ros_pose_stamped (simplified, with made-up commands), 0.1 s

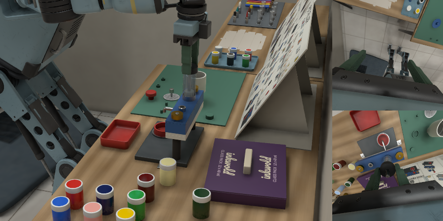R 581 -441 206, 0 0 -100, 11 99 0, 38. L 353 238 357, 0 0 -100, 0 -100 0, 110. Camera 849 -1649 703, -23 86 -45, 96 26 1
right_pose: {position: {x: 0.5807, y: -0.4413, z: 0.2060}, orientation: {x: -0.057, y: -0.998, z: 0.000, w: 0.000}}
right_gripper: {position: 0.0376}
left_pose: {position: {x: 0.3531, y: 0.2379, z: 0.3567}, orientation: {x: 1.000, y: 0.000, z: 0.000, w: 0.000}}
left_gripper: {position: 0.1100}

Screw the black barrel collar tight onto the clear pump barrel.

right_pose: {position: {x: 0.5809, y: -0.4412, z: 0.2058}, orientation: {x: -0.133, y: -0.991, z: 0.000, w: 0.000}}
right_gripper: {position: 0.0316}
left_pose: {position: {x: 0.3530, y: 0.2378, z: 0.3567}, orientation: {x: 1.000, y: 0.001, z: 0.000, w: 0.000}}
